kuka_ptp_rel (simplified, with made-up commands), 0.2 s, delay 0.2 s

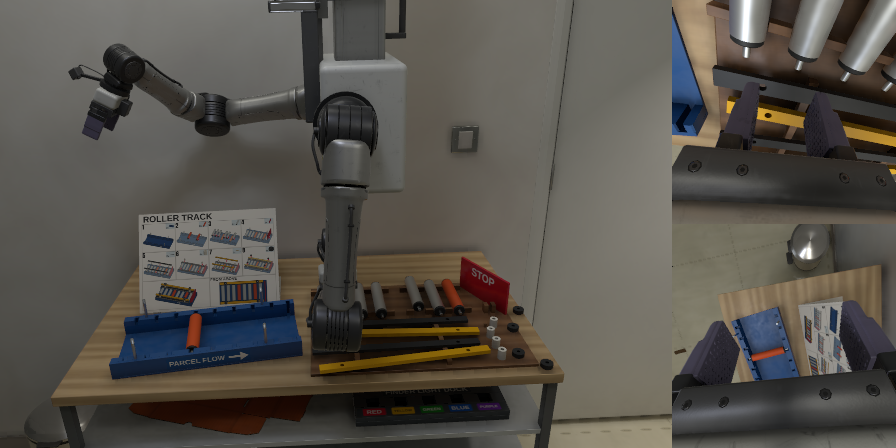R joints 77 18 -52 90 48 -107 52, 635 -90 540, 50 0 -87, 0 -100 0, 94. L joints 6 22 -92 124 5 -102 7, 61 19 83, 0 0 -100, -100 -7 0, 43. Torso joints 520. Base. Camera 95 1270 810, -2 -93 -37, -100 4 -3

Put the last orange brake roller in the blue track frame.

R: PTP_REL {A1 -0.02, A2 0.01, A3 0.01, A4 0.07, A5 0.02, A6 -0.05, A7 0.04}
L: PTP_REL {A1 -3.89, A2 -1.88, A3 -4.30, A4 -2.41, A5 -5.14, A6 -0.27, A7 2.65}
